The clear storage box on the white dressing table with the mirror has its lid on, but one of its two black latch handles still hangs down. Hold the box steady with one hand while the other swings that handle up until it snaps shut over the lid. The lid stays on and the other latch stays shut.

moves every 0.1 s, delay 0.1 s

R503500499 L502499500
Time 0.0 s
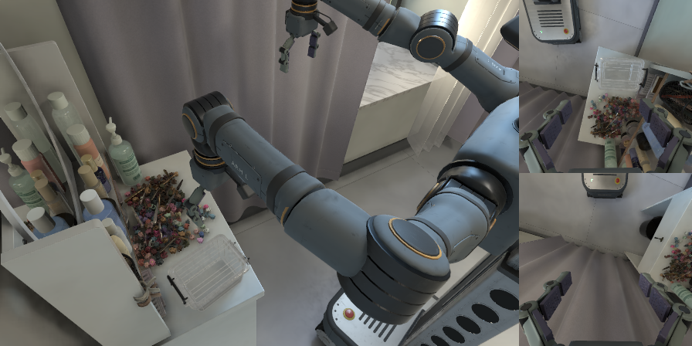C548 R529621466500600500429500430106e601586436 L482636353500600500429500430106e537582293

R503498499e499501501 L502497500
R503493499e499495501 L502492500e499491502
R504485500e500487500 L502484499e499484502
R504476500e498483502 L502476499e500477502
R504469499e496485504 L502469499e501469503
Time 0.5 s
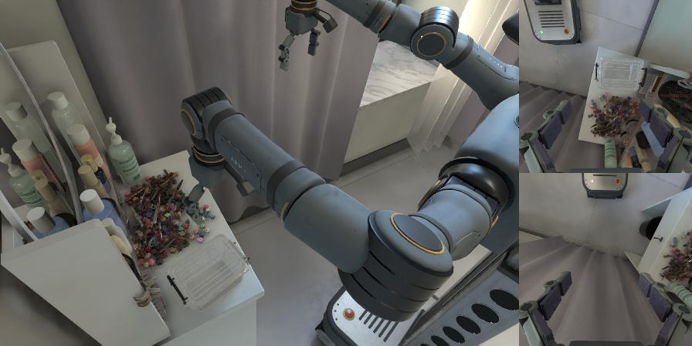C548 R528618466500600500429500430106e601584436 L482634353501600500429500430106e537580293

R503464499e495487505 L502464500e502464504
R503467499e496482503 L502465500e501465504
R503468500e498476502 L502467500e500467503
R503470499e499472501 L502468499e500468502
R503469499e499472500 L502468499e500468502
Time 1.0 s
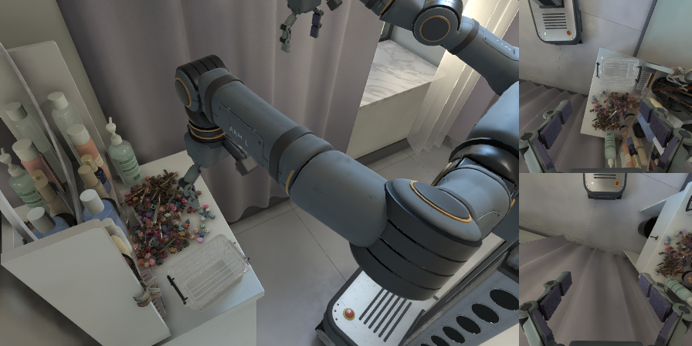C548 R529605466500600500429500430106e600576437 L482621353501600500429500430106e538568294

R503469499e500471500 L502468499e500468502
R504470499e500470500 L502469500e499468502
R504469500e500470500 L502469500e499468502
R504470500e500470500 L502469500e499468502
R503473500e502464498 L502472500e498471501
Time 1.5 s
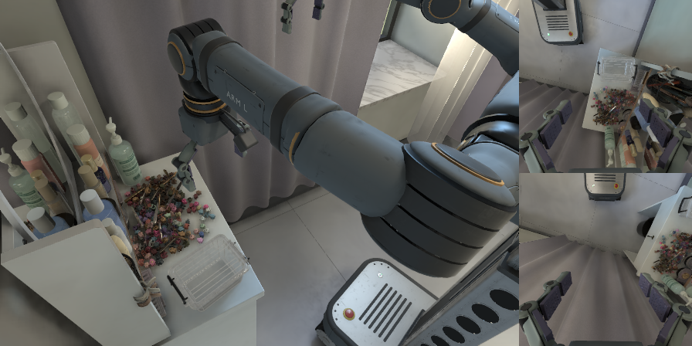C548 R529592466500600500429500430106e600564437 L482608353500600500429500430106e538555294

R503479499e504462496 L502478500e497477500
R504487499 L502487499
hold
hold
hold
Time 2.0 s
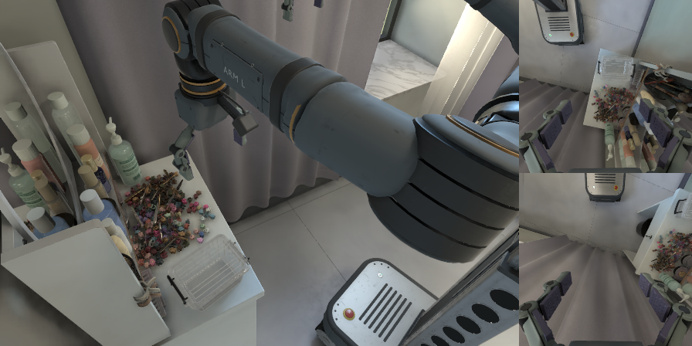C548 R529586466500600500429500430106e601551436 L482602353501600500429500430106e537548293

hold
L502498500
hold
L502501500499500502464
L500508502497502505500
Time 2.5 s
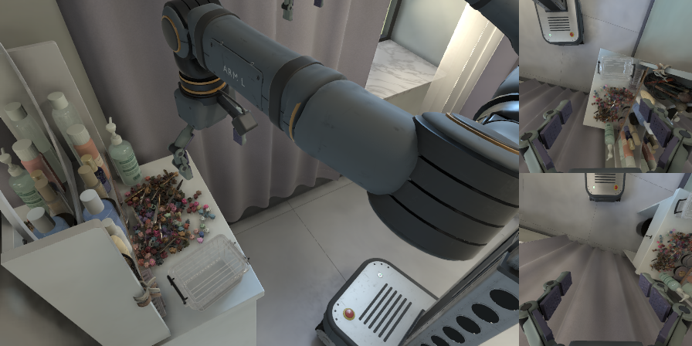C548 R529585466500600500429500430106e601551436 L482602353500600500429500430106e537547293

L499517504494504509500
L498527504490506513500
L499533503487507515500
L499536501485508516500
L500536498484509516500
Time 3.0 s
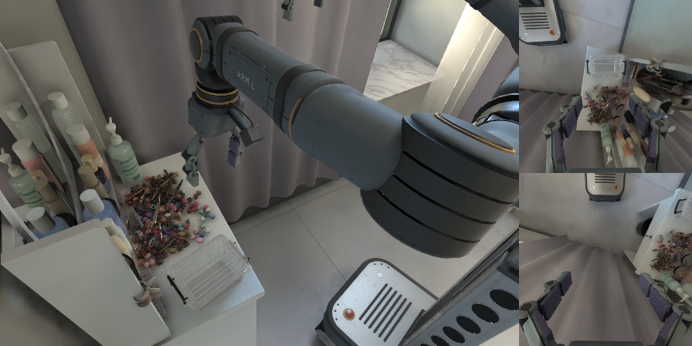C548 R529586466500600500429500430106e601551436 L480611354486598489426482435071e536548294

L501535495483510516500
L502534492483510515500
L502533489483510514500
L502532486483509514500
L503530484483509514500
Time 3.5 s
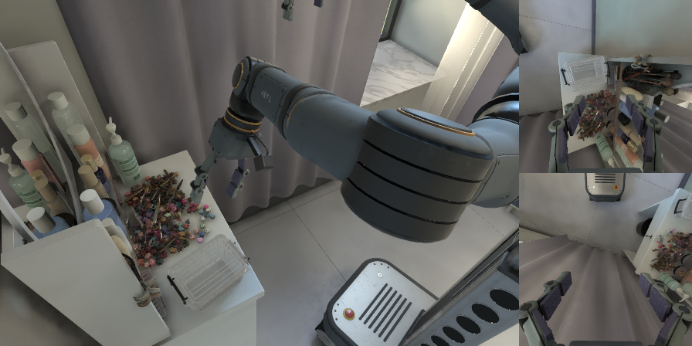C548 R529585466500600500429500430106e601551436 L480626352463588470425452453070e532549298

L503529483483509515500
L503528482484509516500
L504529481484509516500
L506530480485510517500
L508532479487510518500
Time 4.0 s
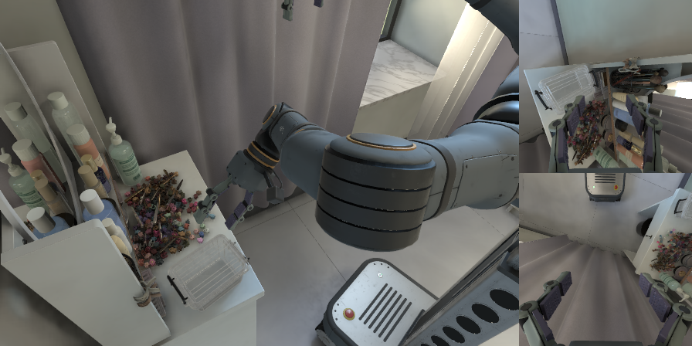C548 R529585466500600500429500430106e601551436 L480638345441569457434429476070e527557300

L512535476490509518500
L516538473494508518500e506566472
L520540470498506516500e522579458
L524541469502504514500e525563463
L525541468505502512500e524544472
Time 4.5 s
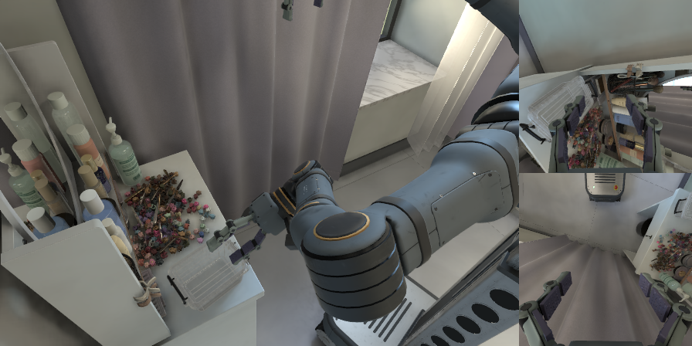C548 R528586466500600500429500430106e601551436 L485654335423548459451413491070e526579293

L524540470508502511500e536542468
L521539474509503510500e559554458
L518537477510505511500e580563455
L515531482509508514500e591562463
L511525488507510516500
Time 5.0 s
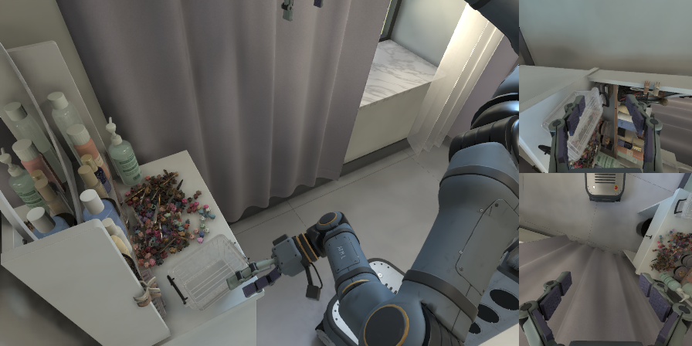C548 R529586466500600500429500430106e601551436 L493671324414540467464408483070e545601277

L508518495503513518500
L505514501500515518500
L505512505496517518500
L506511508494518517500
L508512510492518515500
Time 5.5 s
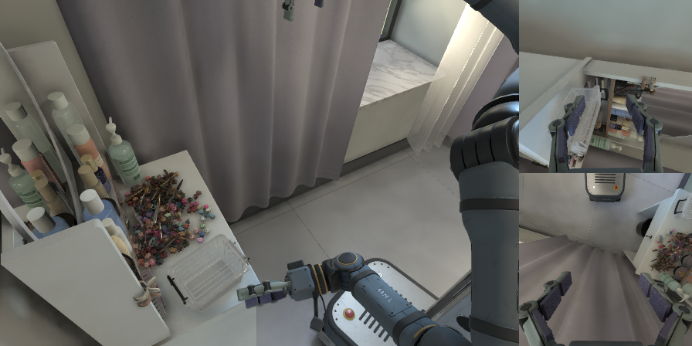C548 R529586466500600500429500430106e601551436 L496678322403518484484402485070e578620271

L509513511491518513500
L510513510491517511500
L509512509492515508500
L506508506495510505500
L504504504
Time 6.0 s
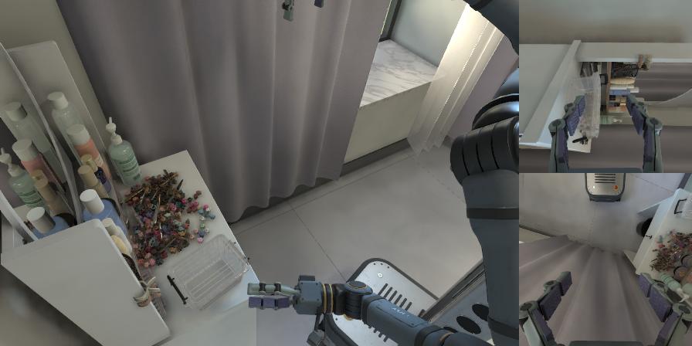C548 R529586466500600500429500430106e601551436 L499684325400501506499400498070e592627275

hold
L501499501499501500500
hold
hold
hold
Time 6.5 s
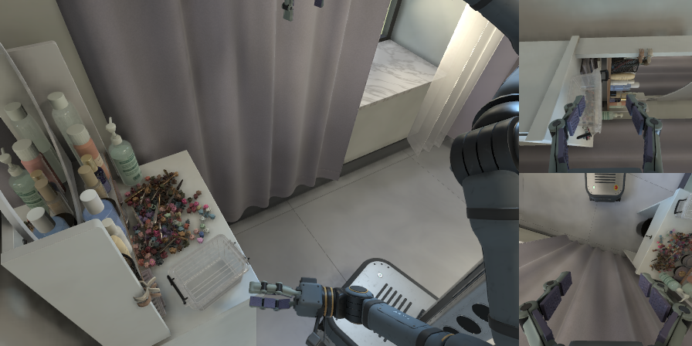C548 R529586466500600500429500430106e601551436 L500685326400500509500400500070e592627276

hold
hold
L502498500
hold
L502498500
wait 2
L496500501500500500464
L490503501
L481507502
L476510503
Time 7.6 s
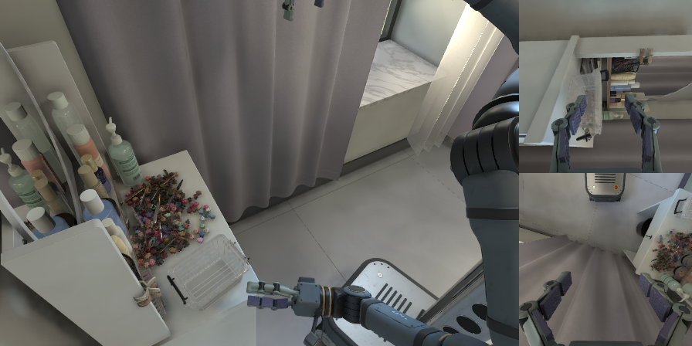C548 R529586466500600500429500430106e601551436 L498685326400500509500400500061e591628276

L473510503
L473509503
L475506503
L477504502
L480501502
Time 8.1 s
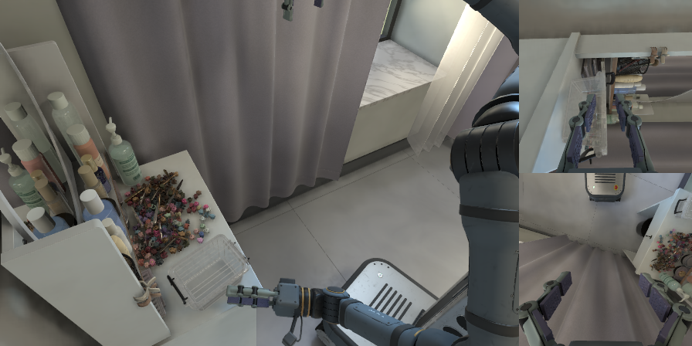C548 R529586466500600500429500430106e601551436 L487689328400500509500400500034e586633280

L483500501
L487499501
R501499499500500501460 L491499500
R496499499498502504460
R489499499496503508460e493524510 L499498501500499500466
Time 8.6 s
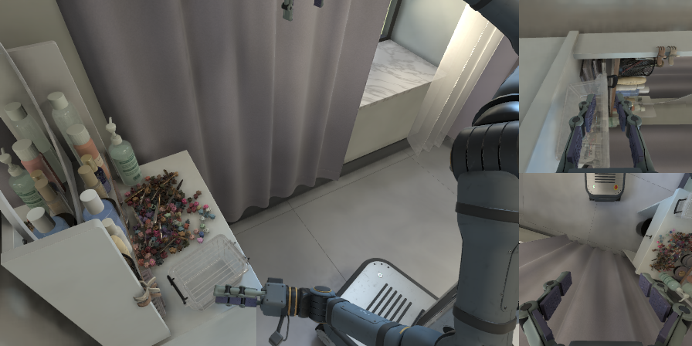C548 R528585466500600500429500430106e601551436 L480690328400500509500400500034e581635282

R483501499492506512460e494527514
R478504499489508514460e497522513
R477508499487510514460e501512511
R478510499485511514460e499521514
R482513498484511513460
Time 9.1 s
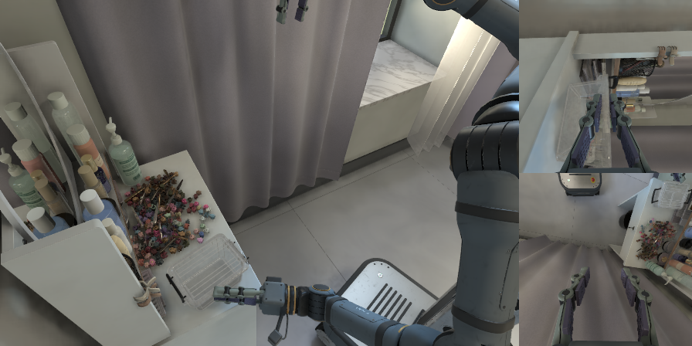C548 R520587466483598489424480438047e600559441 L480690328400500508500400500013e581635283

R485515497483511512460
R488518498482511510500 L501496500
R490519498481512509500 L501494500
R491518498481512508500 L501490500
R493516498482511507500 L501487499
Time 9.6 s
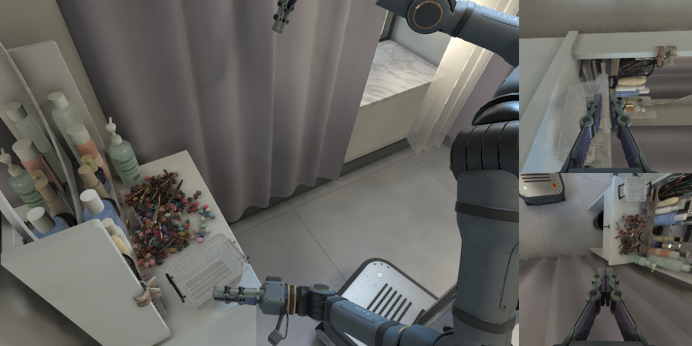C548 R513594465466589470420456459000e599574447 L480689328400500508500400501012e581634282

R495512499484510507500 L501485499
R496509499487508506500 L501486500
R499505499491505504500 L501490500
R501502500495503502500
L502497500
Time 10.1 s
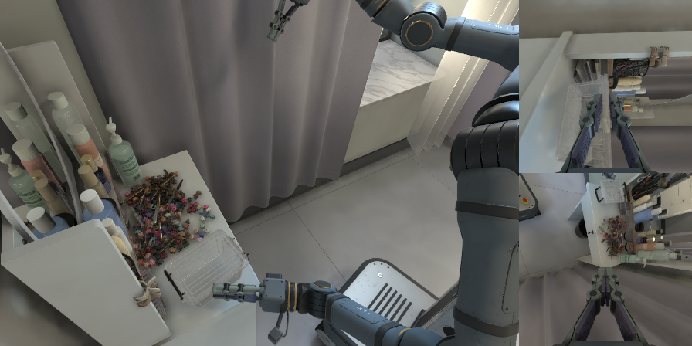C548 R511598465455579459421443478000e600586449 L480684328400500508500400500012e579631279

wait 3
L501498500
hold
R504498499
hold
hold
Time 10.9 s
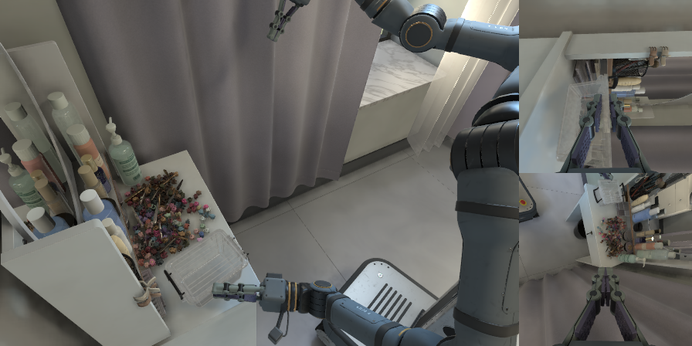C548 R511598465454578458421443479000e600587450 L480684328400500508500400500012e579630279

hold
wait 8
R502506499496502500500 L503488508501501501500
R502514499491504500500 L505478518501502501500
R502521498487506500500 L508466532501503500500
R502525498484507499500 L510460543500504500500
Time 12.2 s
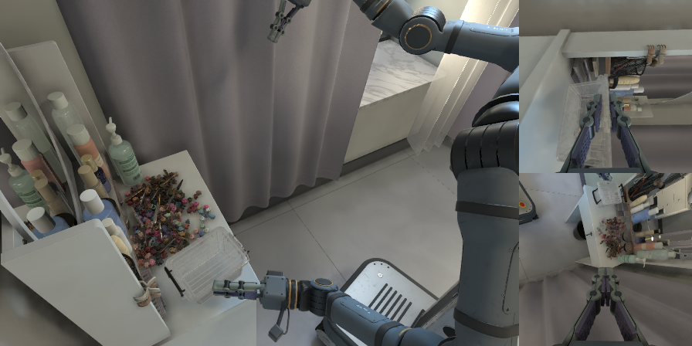C548 R511600464454577456420442483000e600590450 L480682330400500509500400500012e578629278

R503527498483508499500 L512457550500505500500
R504528498482509498500 L512458554500506501500
R504529497481510498500 L512460557500507501500
R505530497479510497500 L511461558500508501500
R506531497478510497500 L510462559501508501500
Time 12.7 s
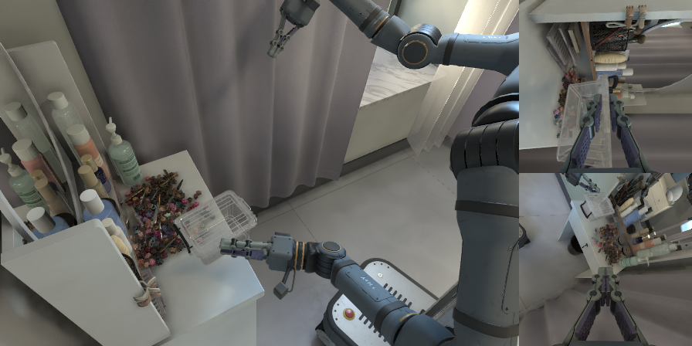C548 R511611464449566445419442505000e603601451 L484666349401501515499400500012e578629278

R508531498478510496500 L509463560501509501500
R509531497478510496500 L508464561501510501500
R510530497477511495500 L507465562500511501500
R511530497477511495500 L505466563500511501500
R511530498477511495500 L503467563500512501500
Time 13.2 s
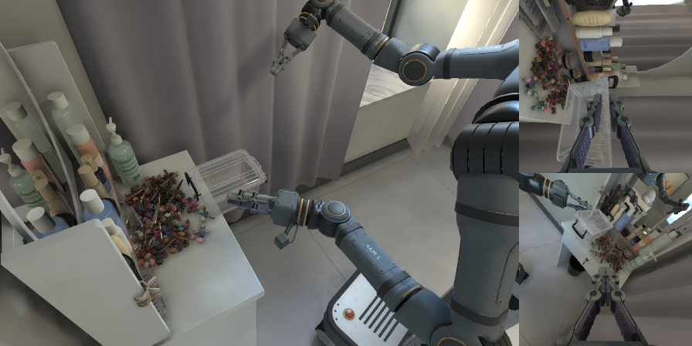C548 R513624463444550435419453534000e608613451 L488652373403501526500400500012e586642290

R512529498478510495500 L501469564501513500500
R513528499478510494500 L499470565501514500500
R514526499479509494500 L496472566501515500500
R514525499479509494500 L494473566501516501500
R514523499480508495500 L491475567501518501500
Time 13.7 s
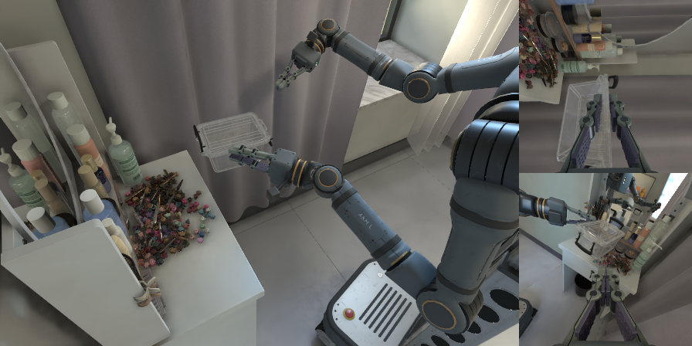C548 R518636462437534430423473558000e615625449 L487641399409501541499400500012e591654314

R514522499481508495500 L489477566501519501500
R513520499483507495500 L487480565500519500500
R512517499485506495500 L486482561500519500500
R509511499490504497500 L488485553500517500500
L490488542501514500500
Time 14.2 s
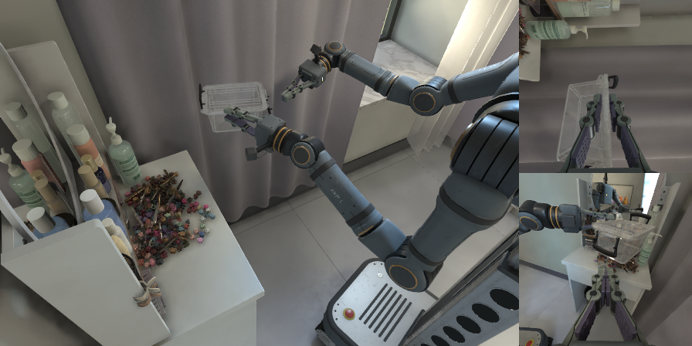C548 R522645462431520431429495570000e622634446 L483632426421500562500400500012e580657334

L494492526501509500500
hold
R502499499500500500500
hold
hold
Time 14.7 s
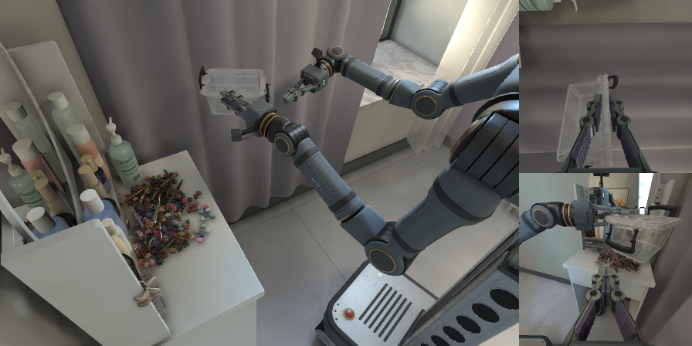C548 R524647462430518431430500571000e624636446 L480629437430500571500400500012e573656340

hold
hold
R501498499
R500498499 L501499499
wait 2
R501499499
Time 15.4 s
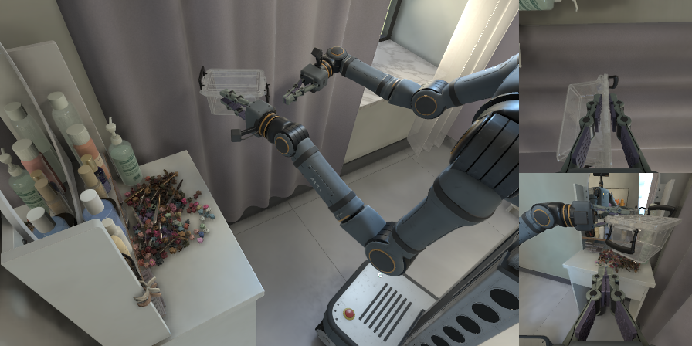C548 R523647462430518431430500571000e624636446 L480629437430500571500400500012e573656340

L501499500
hold
hold
hold
L501499499
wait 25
R492499494
R483500489
R474501486
R470502486
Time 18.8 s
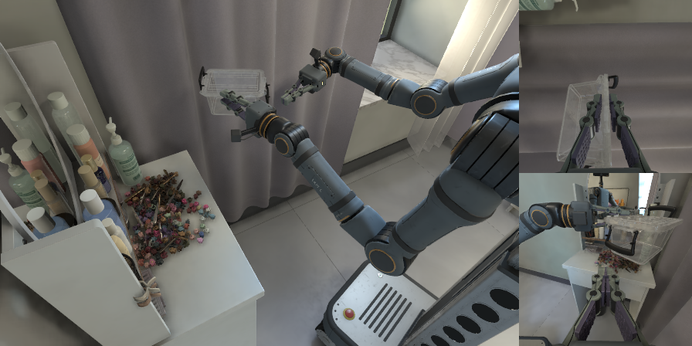C548 R521647461430518431430500571000e622634445 L480630437430500571500400500012e573656340

R470500489
R473499491
R482495495
R492492497
R502490499
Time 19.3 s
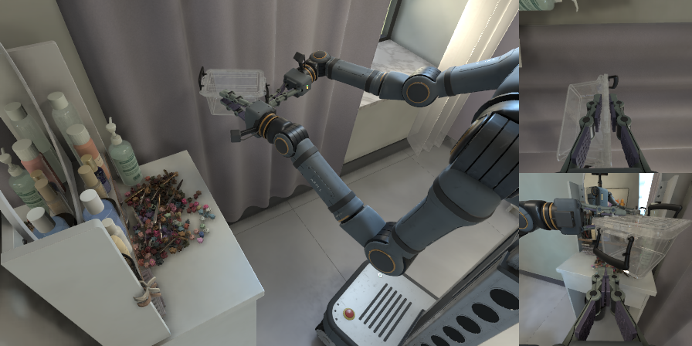C548 R509647457430517431430500571000e613625447 L480630437430500571500400500012e573656340

R510488499
R517487499
R521486499
R520482499
R518479499
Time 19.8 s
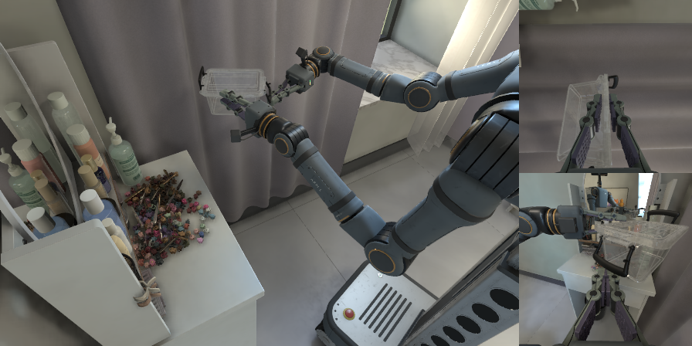C548 R512643457430518431430500571000e616630444 L480629437430500571500400499012e573656340

R513474499
R508471499
R504470500
R501470500
R499471499
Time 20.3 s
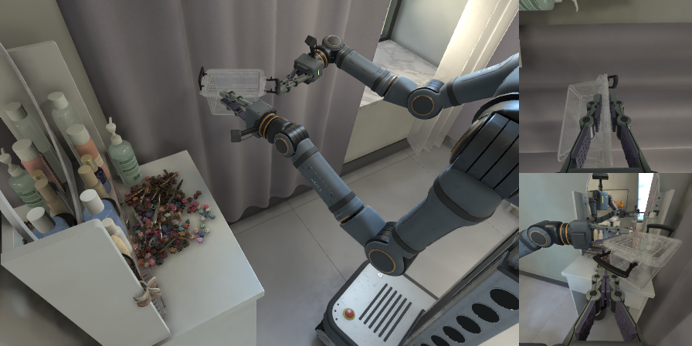C548 R517634456430518431430500571000e619633443 L480630437430500571500400500012e573656340

R498473499
R496475498
R495478497
R493482496
R492486496
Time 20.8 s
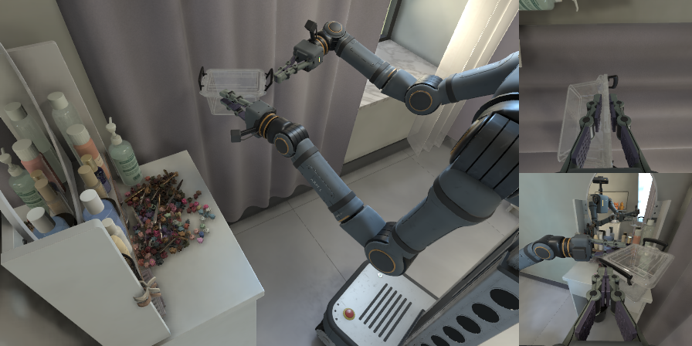C548 R515624456430518431430500571000e616630444 L480630437430500571500400499012e573656340

R491491497
R491495497
R491498496
R491500495
R491501495
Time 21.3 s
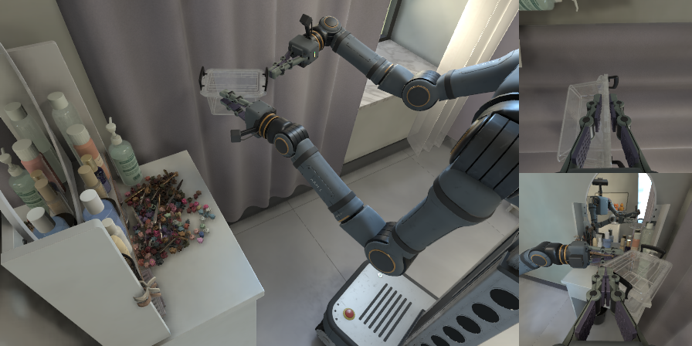C548 R511620455430518431430500571000e613627444 L480630437430500571500400500012e573656340

R490501494
R489501493
R489502492
L505495501501502501500
hold
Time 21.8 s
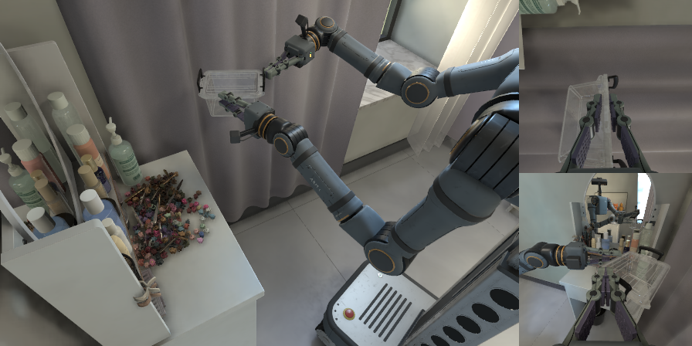C548 R509621455430518431430499571000e612625444 L479631436429501570499400501012e573656340

R502498500500500500510 L500501499500500500500
R502498501500500500505
hold
hold
L502499499
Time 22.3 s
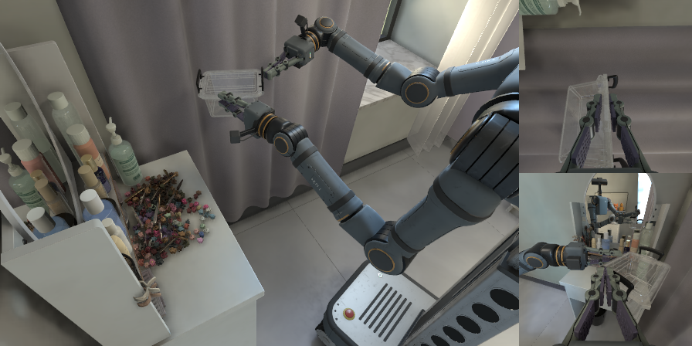C548 R509620455430518431430500571000e612625444 L479631436428501570499400501012e573656340

hold
hold
hold
R502499499
hold
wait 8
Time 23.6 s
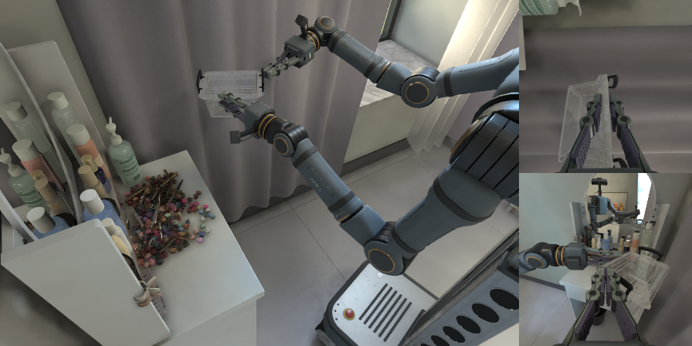C548 R509621455430518431430500571000e612625444 L479631436428501570499400501012e573656340

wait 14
R506498503
R512498506500500500522
R521499512
R528499516500500500540 L502499498
R532499519500500500540 L505501489500497500500
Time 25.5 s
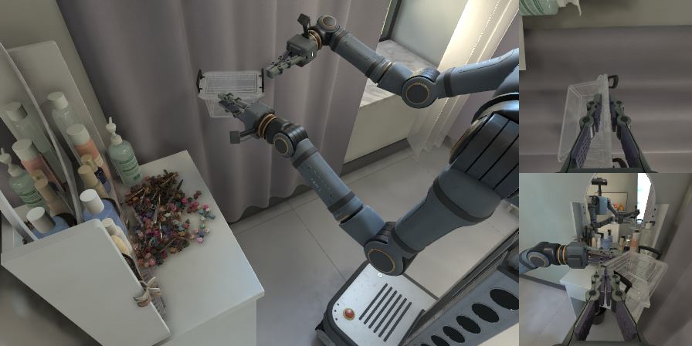C548 R511620457430518431430500571000e613626445 L479631436428501570499400501012e573656340

R532499519500500501540 L508503478500493500500
R527499515500500500540 L512507462500488500500
R520499511500499500540 L515510449500484500500
R512498505500499500535 L517514440500482500500
R506499502 L517516435501481501500
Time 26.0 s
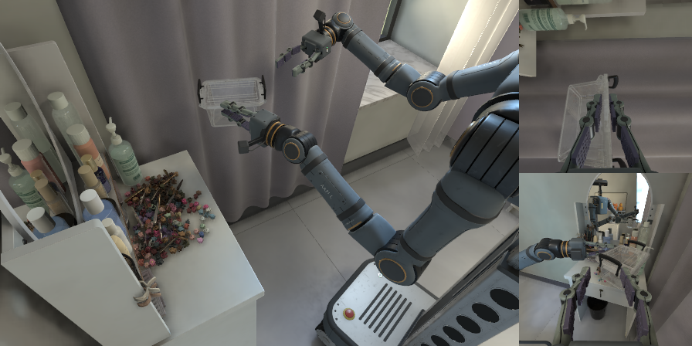C548 R522620464430518431430500572059e620631449 L482633426422502562499400502012e579657334

L515518433501482501500
L513520433501483501500
L510523433500484500500
L508525433500484501500
L505527434500485501500
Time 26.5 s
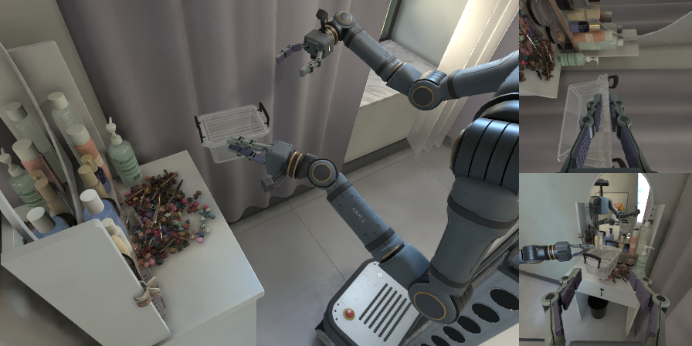C548 R524620464430518431430500571080e621631449 L487641400409502542498400501012e589654314

L503529435500486501500
L500530436500488501500
L498532436500489501500
L496533436501489500500
L495534437501490500500
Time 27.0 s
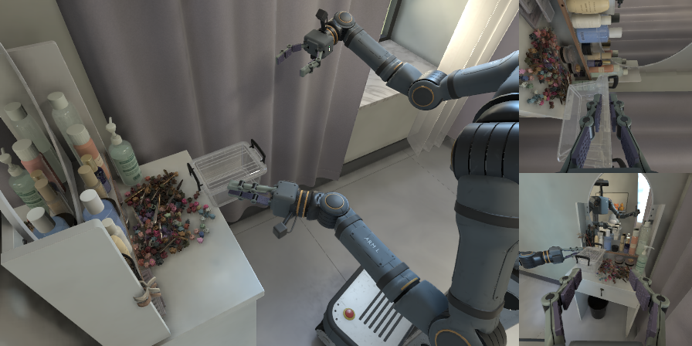C548 R524620464430518431430500571080e621631449 L487653374404502526499400501012e586643291

L494535438500490500500
L493536439500491501500
L492538440500492501500
L491539441500493501500
L491541443500493500500
